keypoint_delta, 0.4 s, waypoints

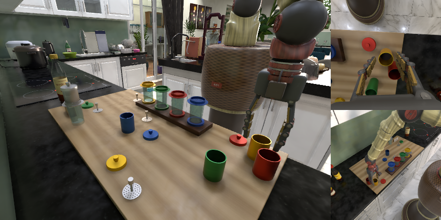R 272 256 369, 0 100 0, 76 0 -65, 65. Camera 341, 0 43 90, 100 -1 0

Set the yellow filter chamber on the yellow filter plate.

R500509501531500474470500525
